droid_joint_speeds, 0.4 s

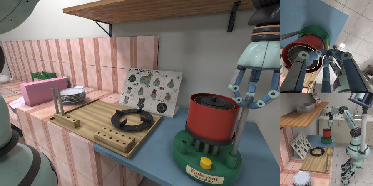R joints 52 37 76 6 63 134, 364 -463 278, 0 0 -100, -99 15 0, 7, tips 0 -13 146, 8 5 145, -11 6 145. Torso joints 288. Base. Camera -50 -365 406, 83 45 -32, 48 -88 1

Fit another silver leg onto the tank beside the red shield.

[0.00, 0.03, 0.02, 0.00, -0.05, -0.01, 1.00, 0.000, 0.003, 0.000, 0.000, 0.000, 0.000, 0.000, 0.000, 0.000, 0.000, 0.000, 0.000, 0.000]
